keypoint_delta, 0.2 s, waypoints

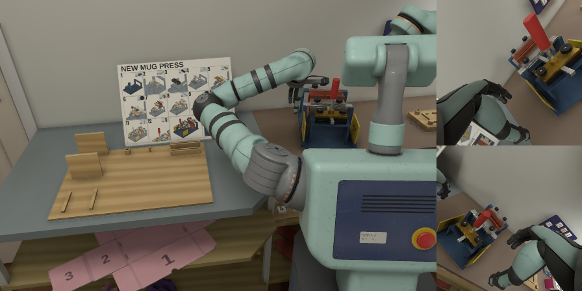R 464 400 976, 0 100 0, 6 0 100, 60, tips 13 3 104, 18 76 105, 3 76 105. L 237 514 1028, -1 100 0, -7 0 -100, 60, tips 13 -3 105, 18 -75 105, 3 -76 105. Base. Camera 688, -2 54 84, 100 3 0

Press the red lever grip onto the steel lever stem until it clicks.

done
